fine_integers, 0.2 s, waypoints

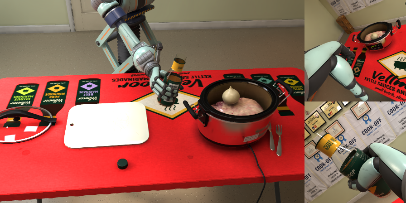R 748 -521 336, 97 12 -21, 17 -96 21, 31, tips 15 22 122, 20 72 124, 4 64 125, -13 71 121. L 382 -49 515, 0 0 -100, -100 0 0, 96, tips 15 12 123, 21 -106 124, 4 -106 125, -13 -107 122. Camera 1198 -1227 956, -48 61 -63, 77 64 2
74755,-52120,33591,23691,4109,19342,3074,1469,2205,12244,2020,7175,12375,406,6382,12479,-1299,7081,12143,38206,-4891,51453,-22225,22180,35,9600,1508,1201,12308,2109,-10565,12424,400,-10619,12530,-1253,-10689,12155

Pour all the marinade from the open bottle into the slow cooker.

77234,-48212,32936,23642,5779,17704,1599,1846,5414,11309,2011,5242,11966,483,5321,12080,-1253,6330,11962,38140,-4819,51488,-22224,22182,6,9600,1507,1201,12308,2109,-10565,12424,400,-10619,12530,-1253,-10689,12154
